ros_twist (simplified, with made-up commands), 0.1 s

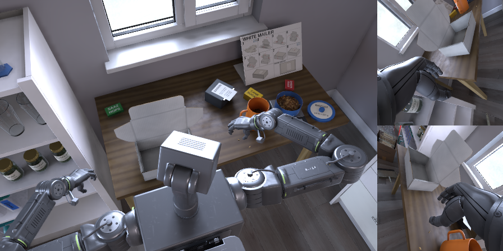R 376 -321 202, 7 6 -100, 70 71 9, 44, tips 13 11 104, 17 68 105, 4 68 105, -10 68 102, -23 70 91. L 374 320 165, 6 -6 -100, -70 70 -8, 44, tips 12 -11 105, 17 -67 105, 3 -68 105, -10 -68 102, -23 -70 91. Base. Camera -223 55 1261, 55 -15 -82, -31 -95 -3

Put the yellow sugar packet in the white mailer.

right_twist: {linear: {x: 0.001, y: 0.013, z: 0.004}, angular: {x: 0.00, y: 0.00, z: 0.00}}
right_gripper: {position: 0.044}
right_thumb: {thumb_x: 0.000, thumb_y: 0.000, thumb_z: 0.000}
right_index: {index_x: 0.000, index_y: 0.000, index_z: 0.000}
right_middle: {middle_x: 0.000, middle_y: 0.000, middle_z: 0.000}
right_ring: {ring_x: 0.000, ring_y: 0.000, ring_z: 0.000}
right_little: {little_x: 0.000, little_y: 0.000, little_z: 0.000}
left_twist: {linear: {x: 0.001, y: 0.012, z: -0.005}, angular: {x: 0.00, y: 0.00, z: 0.00}}
left_gripper: {position: 0.044}
left_thumb: {thumb_x: 0.000, thumb_y: 0.000, thumb_z: 0.000}
left_index: {index_x: 0.000, index_y: 0.000, index_z: 0.000}
left_middle: {middle_x: 0.000, middle_y: 0.000, middle_z: 0.000}
left_ring: {ring_x: 0.000, ring_y: 0.000, ring_z: 0.000}
left_little: {little_x: 0.000, little_y: 0.000, little_z: 0.000}
cmd_vel: {linear: {x: -0.016, y: -0.063}, angular: {z: 0.11}}
